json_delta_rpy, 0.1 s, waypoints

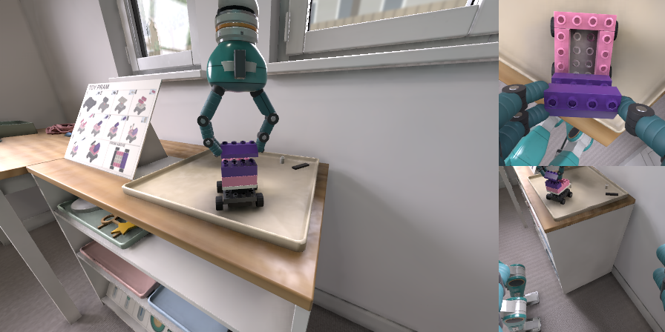R 364 -304 294, 22 82 -52, 97 -23 5, 126, tips 0 -75 146, 12 74 147, -12 74 147. L 386 248 136, -1 1 -100, 73 -69 -1, 57, tips 0 38 145, 12 -37 146, -12 -37 146. Base. Head 38 22. Camera 172 57 211, 73 57 -37, 62 -79 0

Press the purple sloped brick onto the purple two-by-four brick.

{"right": {"position": {"x": 0.4, "y": -0.5, "z": 0.1}, "rotation": {"roll": -0.1, "pitch": 0.1, "yaw": -0.1}}, "left": {"position": {"x": 0.4, "y": -1.3, "z": -3.2}, "rotation": {"roll": -0.2, "pitch": -0.1, "yaw": 0.2}, "grip": 0.34, "thumb": {"thumb_x": 0.0, "thumb_y": -26.8, "thumb_z": -6.9}, "index": {"index_x": 0.0, "index_y": 22.6, "index_z": -4.2}, "middle": {"middle_x": 0.0, "middle_y": 21.7, "middle_z": -4.1}}, "base": {"forward": 0.2, "left": -0.5, "turn_left": -0.1}, "head": {"pan": -0.6, "tilt": 0.0}}
